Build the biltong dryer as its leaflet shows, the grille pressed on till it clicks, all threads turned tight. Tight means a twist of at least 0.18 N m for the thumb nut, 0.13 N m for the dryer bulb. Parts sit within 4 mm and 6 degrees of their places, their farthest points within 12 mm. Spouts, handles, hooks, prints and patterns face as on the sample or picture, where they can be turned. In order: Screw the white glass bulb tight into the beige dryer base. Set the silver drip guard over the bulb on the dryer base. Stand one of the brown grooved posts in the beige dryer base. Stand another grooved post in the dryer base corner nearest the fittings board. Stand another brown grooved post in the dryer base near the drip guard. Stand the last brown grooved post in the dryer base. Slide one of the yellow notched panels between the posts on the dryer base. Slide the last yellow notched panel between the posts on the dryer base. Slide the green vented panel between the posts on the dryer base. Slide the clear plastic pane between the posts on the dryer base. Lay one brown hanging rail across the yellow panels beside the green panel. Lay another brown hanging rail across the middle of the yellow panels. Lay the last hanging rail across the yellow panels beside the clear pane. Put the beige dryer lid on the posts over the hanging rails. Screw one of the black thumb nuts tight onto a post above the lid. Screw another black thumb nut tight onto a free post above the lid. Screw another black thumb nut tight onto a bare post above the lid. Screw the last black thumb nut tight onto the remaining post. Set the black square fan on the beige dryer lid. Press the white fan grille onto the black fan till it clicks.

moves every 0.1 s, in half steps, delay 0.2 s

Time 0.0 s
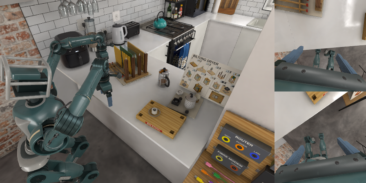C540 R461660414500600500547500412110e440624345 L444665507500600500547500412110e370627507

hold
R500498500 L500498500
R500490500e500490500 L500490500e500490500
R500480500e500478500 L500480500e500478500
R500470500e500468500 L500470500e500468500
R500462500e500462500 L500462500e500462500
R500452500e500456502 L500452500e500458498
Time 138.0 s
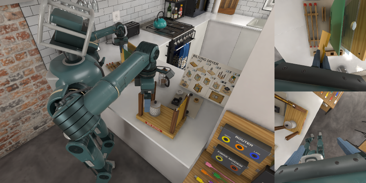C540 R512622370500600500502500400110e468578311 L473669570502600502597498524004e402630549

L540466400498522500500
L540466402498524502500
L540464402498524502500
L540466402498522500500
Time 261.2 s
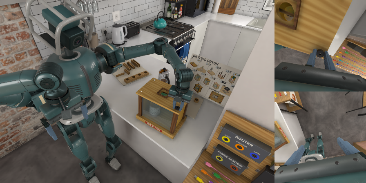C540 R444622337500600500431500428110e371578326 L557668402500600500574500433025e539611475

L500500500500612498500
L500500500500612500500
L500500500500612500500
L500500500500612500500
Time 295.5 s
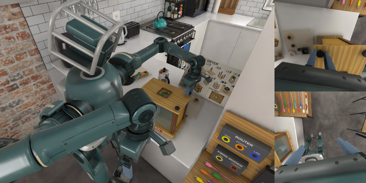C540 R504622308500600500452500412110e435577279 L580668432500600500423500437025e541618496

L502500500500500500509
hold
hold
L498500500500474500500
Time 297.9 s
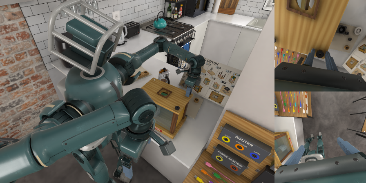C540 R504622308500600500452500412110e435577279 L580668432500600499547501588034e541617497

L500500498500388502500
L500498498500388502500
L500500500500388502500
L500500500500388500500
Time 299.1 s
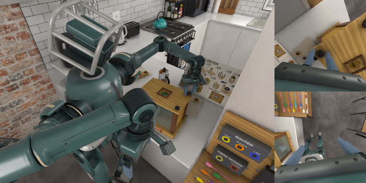C540 R504622308500600500452500412110e435577279 L580668432500600499400500493034e541617497

hold
L500500500500500500492
hold
L500500500500500500492
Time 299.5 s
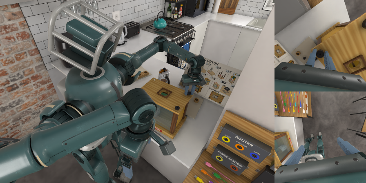C540 R504622308500600500452500412110e435578279 L580668432500600499400500494025e541617497

hold
L500500500500524500492
L500500500500566500500
L500500500500600500500
L500500500500610500500e500498500
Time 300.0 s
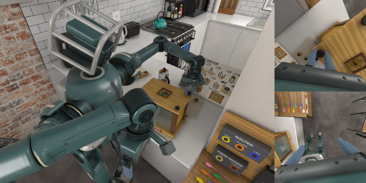C540 R504622308500600500452500412110e435578279 L580668432500600499401500515025e541617497

L500500500500612498500
L500500500500612498500
L500500500500612498500
L500500500500612498500e498496502
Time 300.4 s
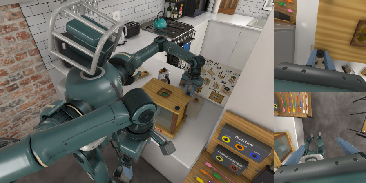C540 R504622308500600500452500412110e435577279 L580668432500600499442501581025e541617496

L500500502500612498500
L500500502500612498500
L500500502500612498500
L502500500500612498500
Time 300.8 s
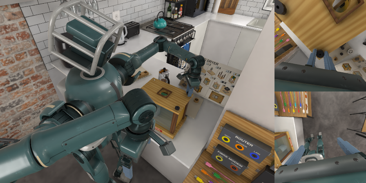C540 R504622308500600500452500412110e435578279 L580668432500600499519501598025e541617497

L502500500500612500500
L502500500500612498500e500498500
L502500500500612498500
L502500500500610498500
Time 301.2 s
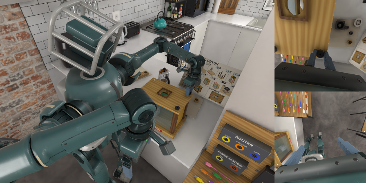C540 R504622308500600500452500412110e435577279 L580668432500600499584500554025e541618497

L502500500500612498500
L502500500500612498500e498496502
L502500500498612498500
L502500500498612498500
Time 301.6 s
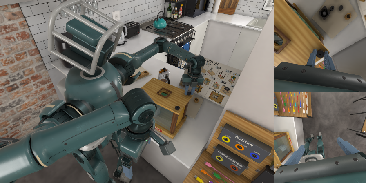C540 R504622308500600500452500412110e435577279 L580668432500600500597500477025e541618496

L502500500500612498500
L502500500500612498500
L502500500498612498500
L502500500498612498500e498496502
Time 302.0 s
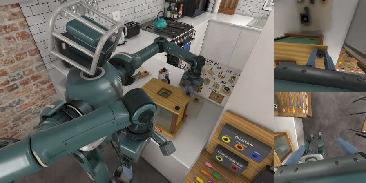C540 R504622308500600500452500412110e435578279 L580668432500600500551500414025e541618496

L502500500498612498500
L502500500498612498500
L502500500498612498500
L502500500498612498500
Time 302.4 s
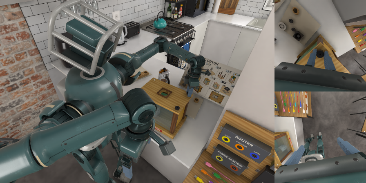C540 R504622308500600500452500412110e435577279 L581668432500600500473500404025e541618496

L500500500498588498500
L502500500500546500500
L502500500500512500500
hold
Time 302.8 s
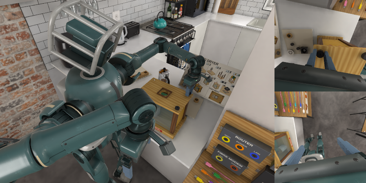C540 R504622308500600500452500412110e435577279 L581668432500600499423500436025e541619496

L500500500
L500500500500500500510
L500500500500500500509
hold
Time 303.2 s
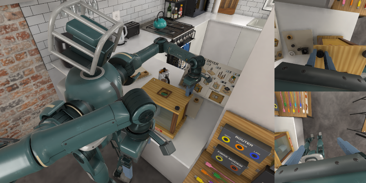C540 R504622308500600500452500412110e435577279 L581668432500600499423500436030e542619496

hold
L500500500500476500500
L500500500500434500500e498494502
L500500500500402500500
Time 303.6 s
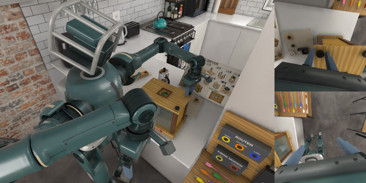C540 R504622308500600500452500412110e435577279 L581668432500600499427500432034e542619496

L500500500500390500500
L500500500500390502500
L500500502500390502500
L500500502500388502500e498494502
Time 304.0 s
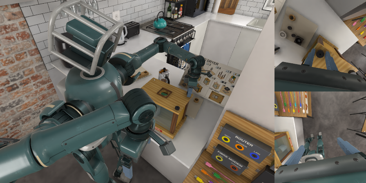C540 R504622308500600500452500412110e435578279 L581668432500600499492499400034e541618496

L500500500500388500500
L500500500500388500500
L500500500500390500500
L500500500500390502500
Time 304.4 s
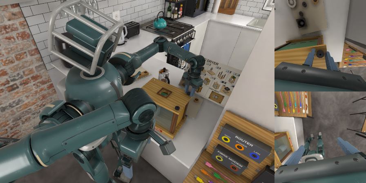C540 R504622308500600500452500412110e435577279 L581668432500600499566499425034e541618497

L500500500500390502500
L500500500500390500500e498494502
L498500500500388500500
L498500500500388500500
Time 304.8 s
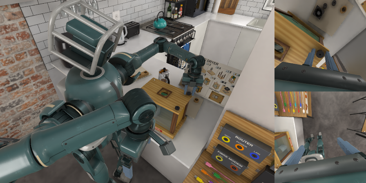C540 R504622308500600500452500412110e435577279 L581668432500600499600500495034e541618497

L500500500500390502500
L500500500500390502500
L500500500500388502500
L500500500500390500500e498496502
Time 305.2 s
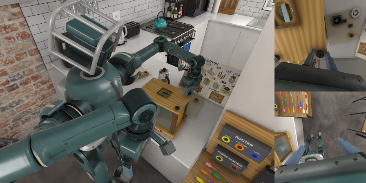C540 R504622308500600500452500412110e435577279 L580668432500600499573501568034e541618497

L500500500500390500500
L500500498500388500500
L500500500500390502500
L500500500500414502500
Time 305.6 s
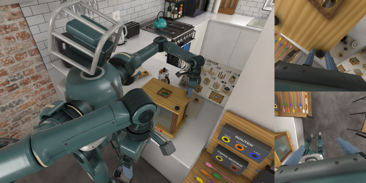C540 R504622308500600500452500412110e435578279 L580668432501600499502501600034e541617497

L500500500500456502500
L500500500500486500500
hold
L500500500500500500492
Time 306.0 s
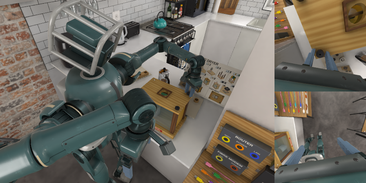C540 R504622308500600500452500412110e435577279 L580668432500600499463501593034e541618497

hold
hold
L498500500500502500492
hold
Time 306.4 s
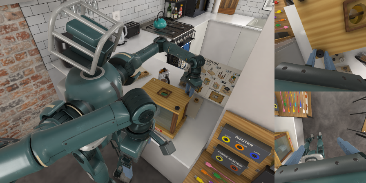C540 R504622308500600500452500412110e435577279 L581668432500600499463501593026e541618497

L500500500500500500492
L500500500500522500500e500492498
L500500500500562500500
L500500500500594498500
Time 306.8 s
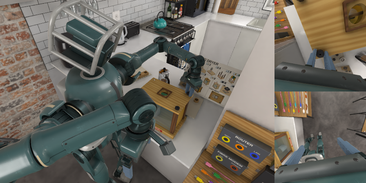C540 R504622308500600500452500412110e435577279 L580668432500600499468501595025e541617497

L500500502500604498500
L500500502500606498500
L500500502500606498500
L500500500500604498500e500496498
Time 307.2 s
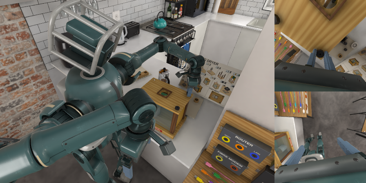C540 R504622308500600500452500412110e435577279 L580668432500600499538501593025e541618497

L500500500500604498500
L502500502500606498500
L502500502500608498500
L502500502500606500500
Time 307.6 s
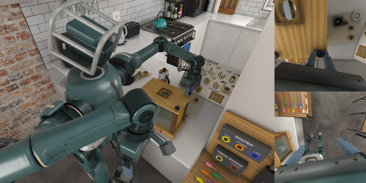C540 R504622308500600500452500412110e435578279 L580668432500600499586500550025e541617497

L502500500500606500500
L502500500500608498500e500498500
L502500500500610498500
L502500500500610498500
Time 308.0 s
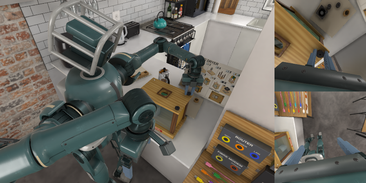C540 R504622308500600500452500412110e435578279 L580668432500600499595500469024e541618497

L500500500500610498500
L500500500500586498500
L500500500500544500500
L500500500500514500500
